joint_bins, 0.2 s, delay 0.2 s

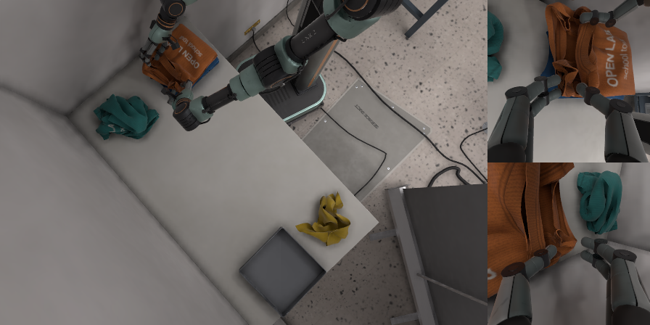R joints -1 -9 79 10 -40 -29, 548 -121 106, 63 23 -74, 70 26 67, 36, tips 0 -27 145, 12 26 146, -12 26 146. L joints 27 -6 40 38 -72 16, 509 25 91, -5 -66 -75, -88 -33 34, 22, tips 0 20 144, 12 -20 145, -12 -19 145. Torso joints 941. Base. Camera 481 485 1322, -5 -9 -99, -89 45 0

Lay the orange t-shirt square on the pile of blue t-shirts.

127 128 133 127 125 129 94 128 122 128 128 134 128 128 134 128 131 129 123 129 129 126 53 128 130 128 128 126 128 128 126 128 128 128 128 128
